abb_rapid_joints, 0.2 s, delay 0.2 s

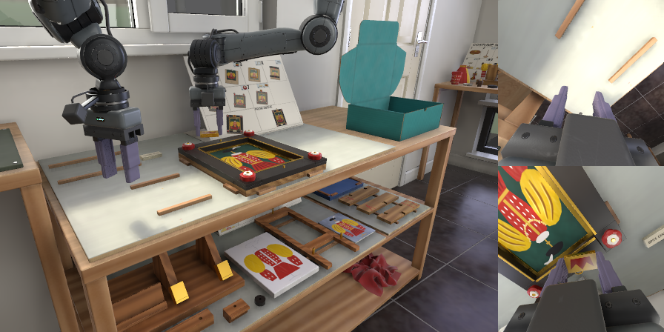R joints 7 4 -20 83 -76 -84 -25, 374 -89 82, 0 0 -100, 86 51 0, 51. L joints 47 50 -86 96 -61 -29 36, 369 271 92, 0 0 -100, -100 3 0, 46. Torso joints 625. Base. Camera -69 712 326, 35 -87 -36, -93 -37 -1
T_ROB_R: MoveAbsJ [7.5,3.6,-20.1,82.9,-76.2,-84.0,-25.2], vmax, fine, tool0;
T_ROB_R: g_MoveTo 51.1;
T_ROB_L: MoveAbsJ [47.1,49.6,-86.4,95.8,-60.8,-29.0,35.9], vmax, fine, tool0;
T_ROB_L: g_MoveTo 45.9;
Set_torso [625.3];
Set_base [0.0,0.0,0.0];

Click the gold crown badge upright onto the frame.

T_ROB_R: MoveAbsJ [5.6,6.5,-23.7,85.1,-72.7,-81.6,-52.2], vmax, fine, tool0;
T_ROB_R: g_MoveTo 39.3;
T_ROB_L: MoveAbsJ [47.1,49.5,-86.4,95.6,-60.7,-29.0,35.8], vmax, fine, tool0;
Set_base [0.1,0.2,0.0];
